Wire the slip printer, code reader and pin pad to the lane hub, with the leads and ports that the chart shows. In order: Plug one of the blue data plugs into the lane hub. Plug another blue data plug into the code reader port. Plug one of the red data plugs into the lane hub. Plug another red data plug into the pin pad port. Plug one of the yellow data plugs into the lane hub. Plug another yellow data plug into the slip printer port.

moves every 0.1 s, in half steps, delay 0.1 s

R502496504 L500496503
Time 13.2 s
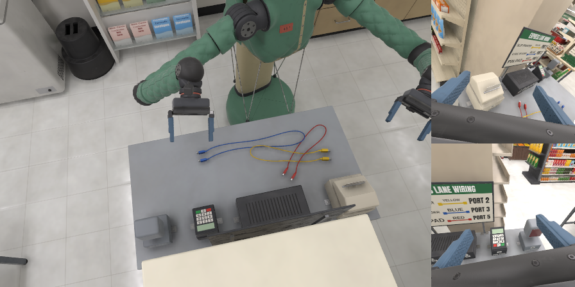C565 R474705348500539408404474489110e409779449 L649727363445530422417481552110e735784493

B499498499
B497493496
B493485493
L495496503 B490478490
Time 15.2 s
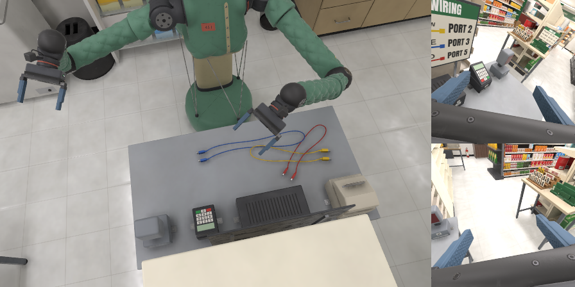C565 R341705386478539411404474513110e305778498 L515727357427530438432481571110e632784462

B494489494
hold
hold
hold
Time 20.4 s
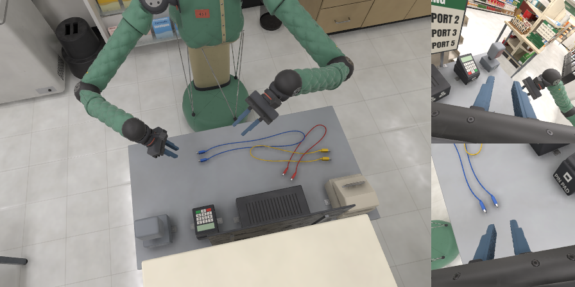C565 R451784371560580492497492400025e335788460 L510718363426539446434469569031e628767464

R571562499509470505500
R560558503509474505500 L501498506502500501500
R543546507506482502500
R525528508503490503500
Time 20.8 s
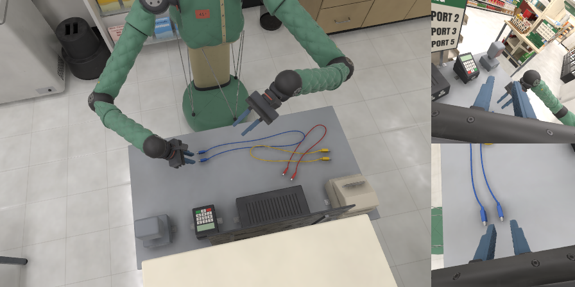C565 R465798370557582510519499402025e350795450 L510719363425539446434469568031e628767464

R509510505502496501500 L502496504
R503500503
hold
hold
hold
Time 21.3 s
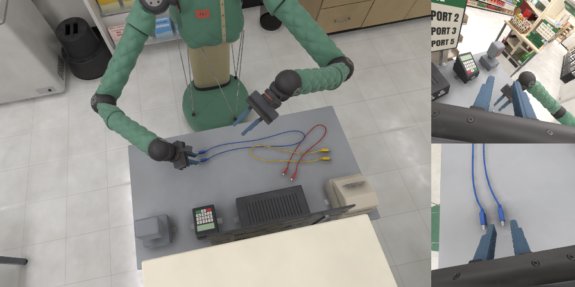C565 R467801371556582513522500402025e353797449 L510719363425539446434469568031e628767464

hold
R502496504 L502496504
R501494506 L501494506
hold
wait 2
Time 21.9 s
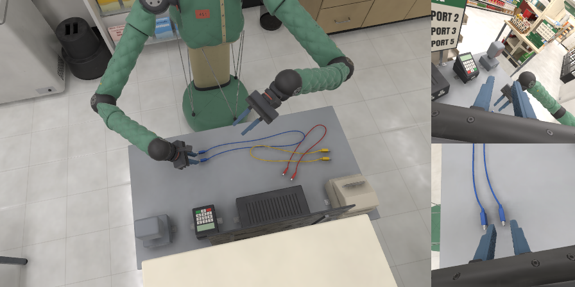C565 R467800371556582513522500402025e352797449 L510718364425539446434469568031e628767464

R503506503
R506516505
R511522506 L502496504
R515524507
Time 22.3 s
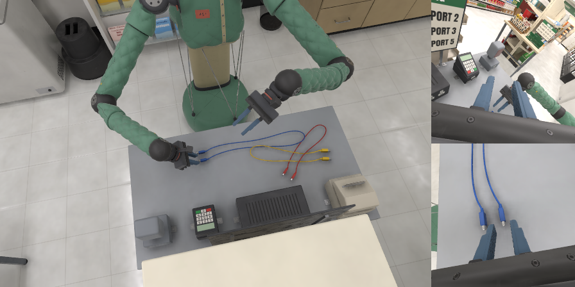C565 R468803372556582513522500402025e352798450 L510718364425539446434469568031e628767464

R515522507
R513516506
R507506504
hold
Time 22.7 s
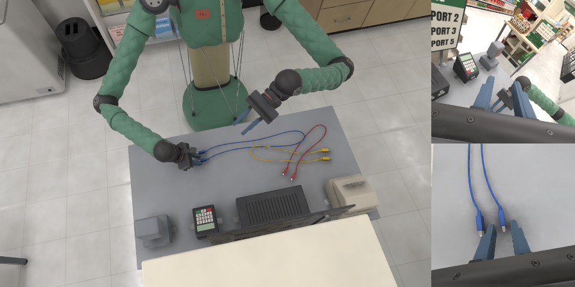C565 R471808373556582513522500402025e354800451 L510718364425539446434469568031e628767464

R502496501500502500475
hold
hold
hold
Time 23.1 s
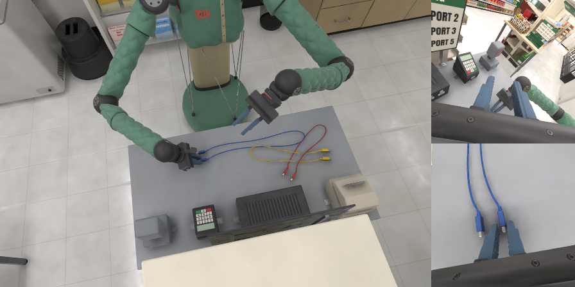C565 R471808373556582512521500402009e354800451 L510718364425539446434469568031e628767464

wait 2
R500494503 L502498504
R500484503 L504506508503500500500
R503472503498498499500 L505514512507500501500
R511460506495494496500 L508530522513500500500
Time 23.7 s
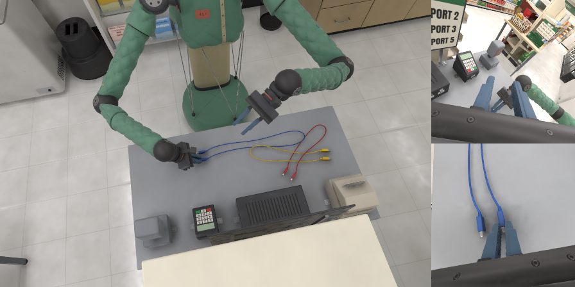C565 R471806373556582512521500402009e354800451 L510720365425540447434467568031e628768464

R521452509491490490500 L511548530518500500500
R530456514486486483500e521516497 L512562539526500500500
R539466519482482477500 L513570544530502501500
R540472520482480477500 L514572546531502500500
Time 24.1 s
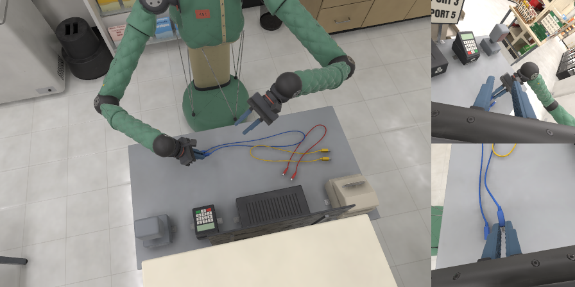C565 R476798375563577511530489405009e355800450 L512732371425548454434457562031e631771469

R540470520481480476500 L516574547531502500500
R540470520481480476500 L514572546530502501500
R540470520481480476500 L514574546531502500500
R539470519481480476500 L511570546531502500500
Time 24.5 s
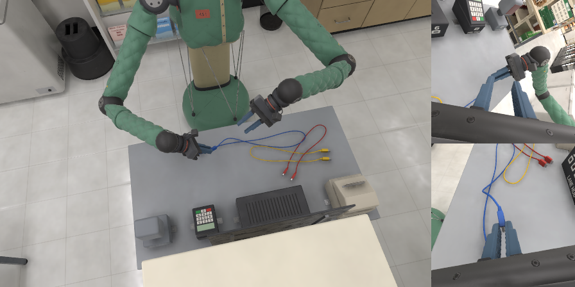C565 R484792379574566511540470414009e358805451 L515749381424556467435443550031e636777476

R539470522481478476500 L507572545531502500500
R539468522481478476500 L495572537528502500500
R539470522481480476500 L479570529528502500500
R533472520482482477500 L468558517524502499500
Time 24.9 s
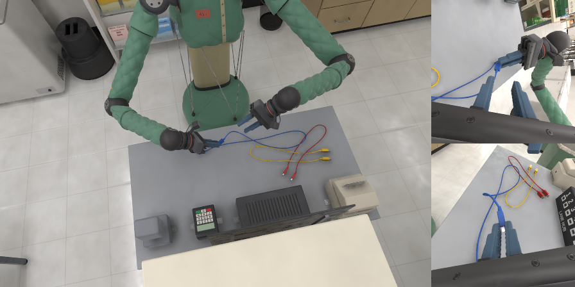C565 R493785383583554515546450427009e363810452 L515765389424562482436432537031e638782481

R529474519484484482500 L464542509518502500500
R521480515489488485500 L471528504513500500500
R515486510492492491500 L480516502507500501500
R506492505497496495500 L493504502
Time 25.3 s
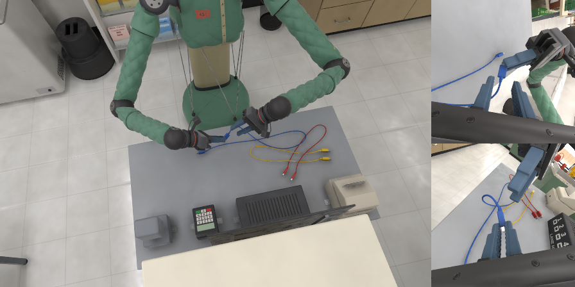C565 R499781386587545519546437438009e369814453 L508774391424564490437428528031e633786479

hold
L500496503
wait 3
L499498502
hold
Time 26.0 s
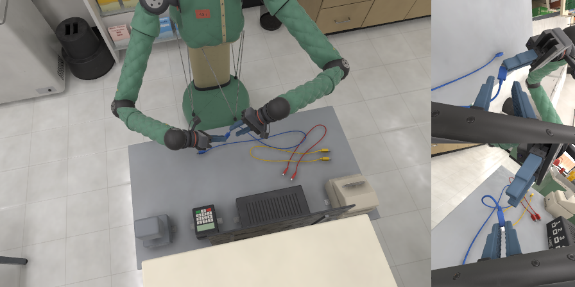C565 R499781386588544519546436438009e370815453 L508774391423564491437428528031e632786479

hold
hold
L494502501
L488510498
L481516497500502500500
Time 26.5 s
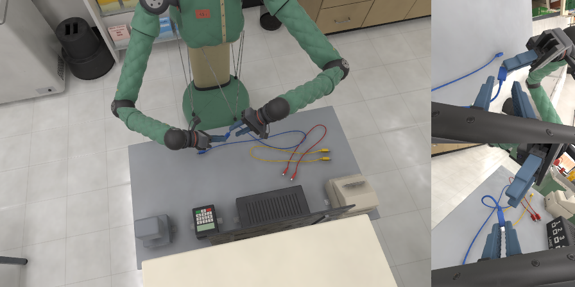C565 R499781386588544519546436438009e370815453 L508775390423564491437428528031e632787478

L477518499
L479516501
L484510500
hold
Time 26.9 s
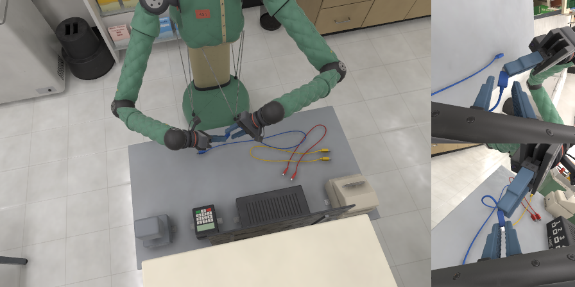C565 R499781386588544519546436438009e370815453 L503779390423564492437428528031e629789477

hold
L500498503500500500469
L500498503
hold
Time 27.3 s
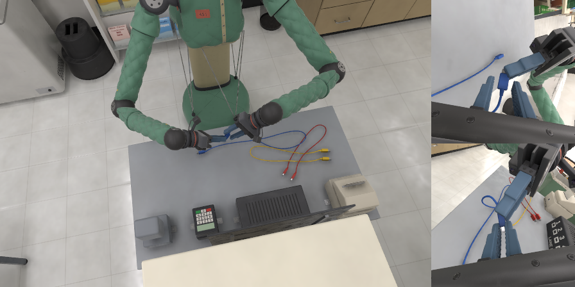C565 R499781386588544519546436439009e370815453 L502780389423564491437428528031e628789476

hold
R500496503499500502516
hold
hold
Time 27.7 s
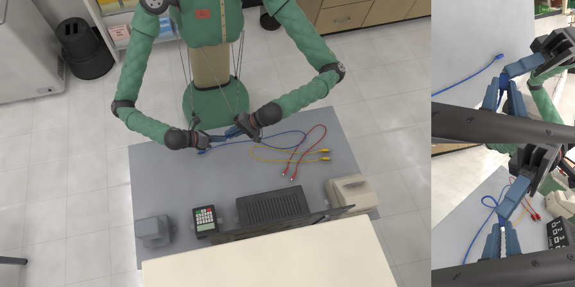C565 R499781386588544519546436439009e370815453 L502780389423564492437428528016e628789476

hold
hold
R492492501e508504499
R478486498
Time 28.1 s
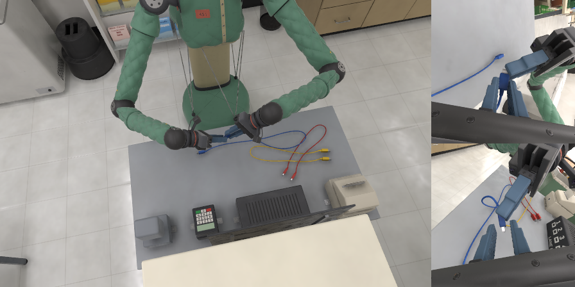C565 R499781386587544519546436439025e370815453 L502780389423564492437428528016e628789476

R461480494
R445476491503502503500 L502498501
R445486491509510510500 L507498495498496499500
R452500492514516517500 L513500487497492495500
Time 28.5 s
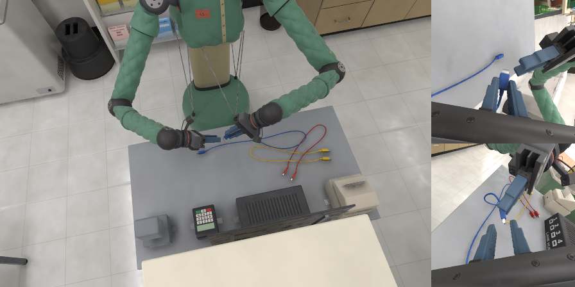C565 R491777385587545519546437438025e365813454 L502780389423564492437428528016e628789477

R458508494516518521500 L526504475492488488500
R458510494518518523500 L539510462487484481500
R460512495518518523500 L546512455487480479500
R460514495518520523500 L549512450486478476500
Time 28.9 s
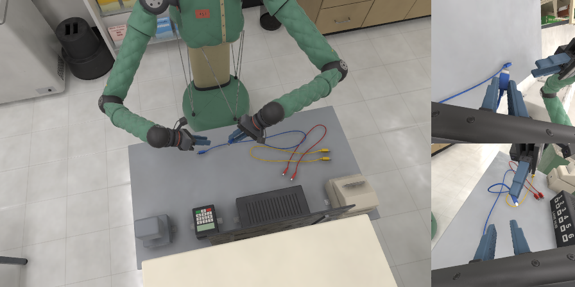C565 R480779383582555514545452425025e356806454 L507782384430569481429435526016e631786477

R459512497518520523500 L551512448485476474500
R459510497518520523500 L553510448485476474500
R460510495518518523500 L554510451484476476500
R459512497518518523500 L555510449484476476500
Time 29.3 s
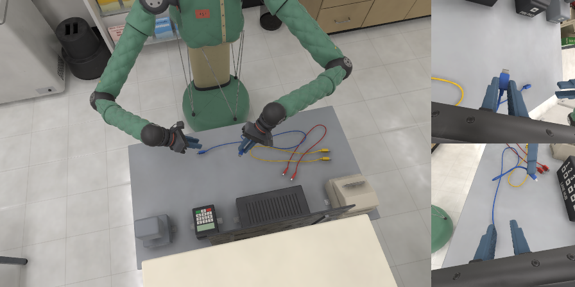C565 R471782381574567511539470413025e348799454 L518785372449578463414452519016e633780475

R459510497516518521500 L553510448485478474500
R459510497518518523500 L552510450485478474500
R463510498517518520500 L552508453485476474500
R468508497514516517500 L555508452484476476500
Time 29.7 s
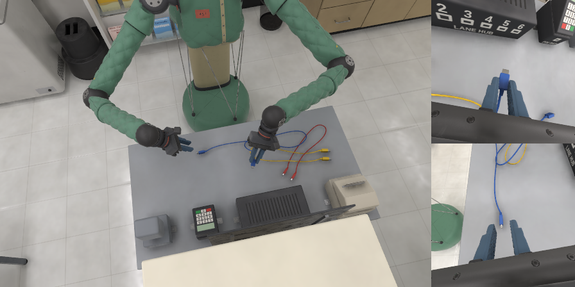C565 R462786380563577511530489405025e343793454 L529788360471580447405471508016e634776474

R477504499510510513500 L552512453484476476500
R486502501506506508500e509502492 L550518453485476474500
L538528454488478477500
L527538458488482480500
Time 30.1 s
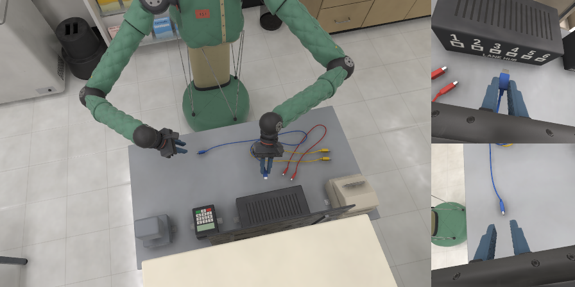C565 R456787379556582513522500402025e341790454 L541791349497576435401489492016e632774471

R502496501499500502500 L517536470489486485500
L510526485492492491500
R502496504 L504510495497496495500
hold
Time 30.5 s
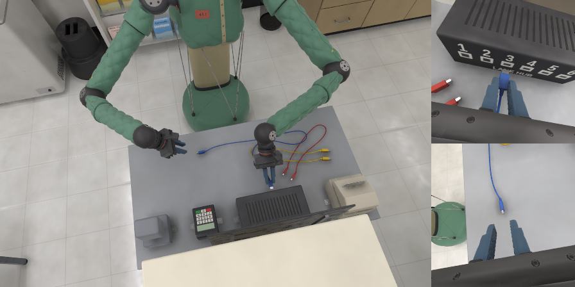C565 R456787379556582512522500402025e341790454 L545799341512571430402499482016e628777468

hold
hold
L501502496
L499504489499498502500
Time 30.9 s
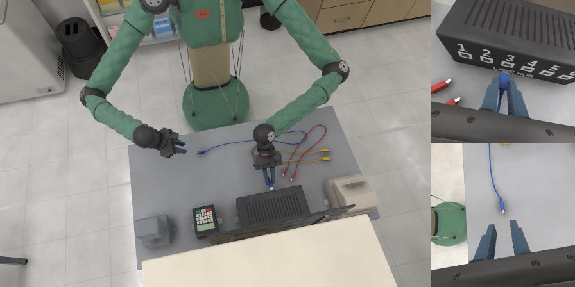C565 R456787379556582512522500402025e341790454 L545799341513570430402501482016e627777468

L500502487
L502498488
L503496490
L503496490e489494488
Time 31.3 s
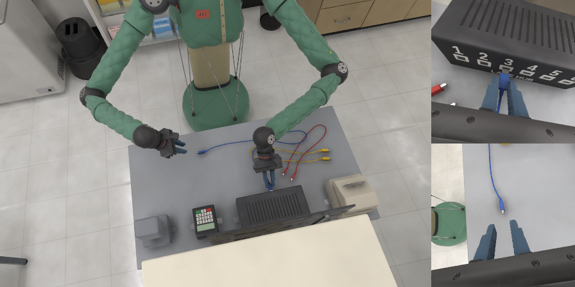C565 R456788379556582512522500402025e341790454 L545800338514570430402500481016e625777466

L505496488
L503496487
L504498485
L506498484
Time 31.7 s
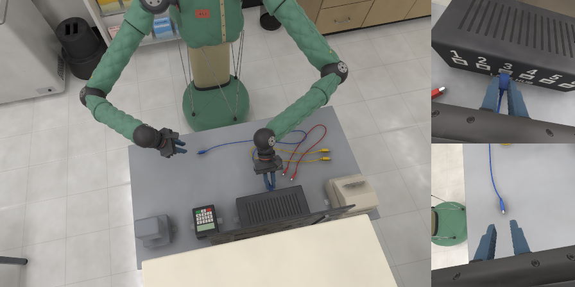C565 R456787379556582512522500402025e341790454 L545800337514571431402500481016e625776465

L505498488
hold
L502498494496500499500
L503498497
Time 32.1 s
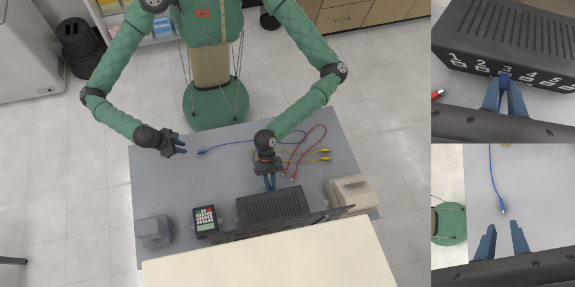C565 R456787379556582512522500402025e342790454 L545800336514571431402500481016e624776465

L502498501
L502496504
hold
hold
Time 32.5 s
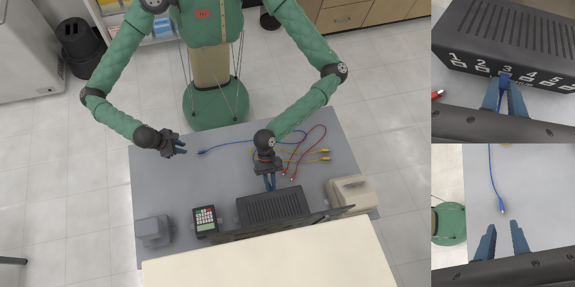C565 R456788379556582512522500402025e341790454 L545800336514570430402500481016e625776465

hold
hold
L501496506
hold
hold
L502496507500500500511
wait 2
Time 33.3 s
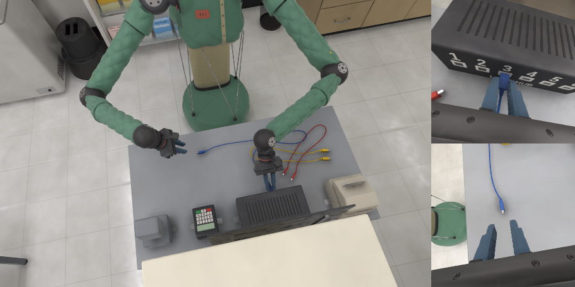C565 R456787379556582512522500402025e341790454 L545800336514570430402500481016e625776466

hold
L502496501
hold
R506504502 L499492507
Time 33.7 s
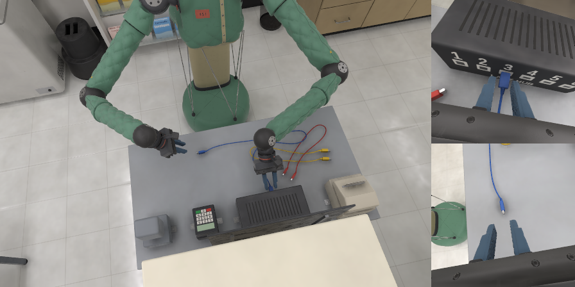C565 R456787379556582512522500402025e341790454 L545800336514570430402500481027e625776466

R512514505 L499484517
R521532509 L497468532
R529550511 L493452546
R532552511 L492452548
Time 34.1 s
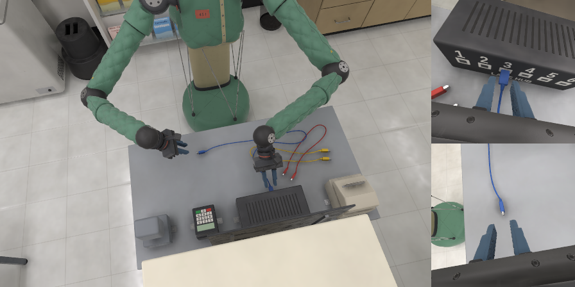C565 R458792380556582512522500402025e342792454 L545797340514570430402500481027e627775467

R528538507 L493464536
R517520504 L497480519
L501490508
hold
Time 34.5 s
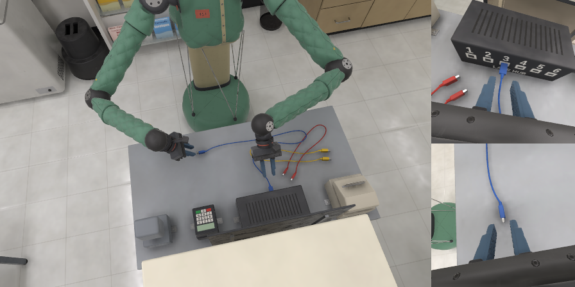C565 R464801381556582512522500402025e345796455 L543789347514570430402500481027e629773468

hold
hold
hold
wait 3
R507506504500502500500
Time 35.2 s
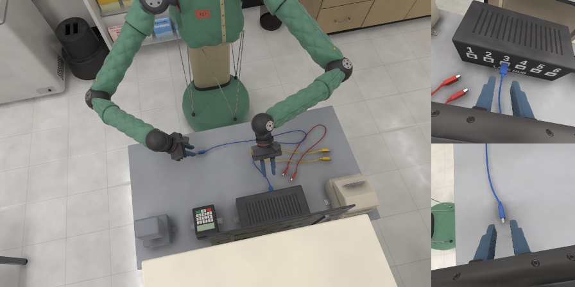C565 R464801381556582512522500402025e345796455 L543789347514570430402500481027e629773468

R513514506
R519522508
R520524507500502500500
R518524507
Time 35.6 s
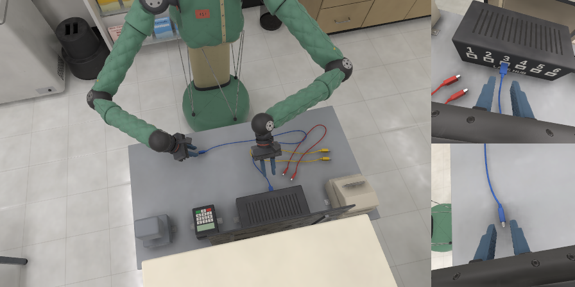C565 R467805382556582512521500402025e346798456 L543789347514570430402500481027e629773468

R515518507500502500500
R509508505
hold
R502496501500500500500
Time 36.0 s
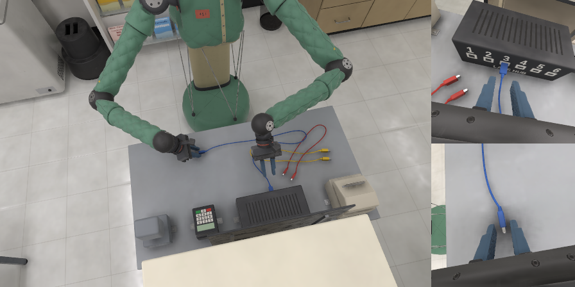C565 R469809382556582511520500402025e347800456 L543789347514570430402500481027e629773468

R502496501500500500475
hold
hold
hold
hold
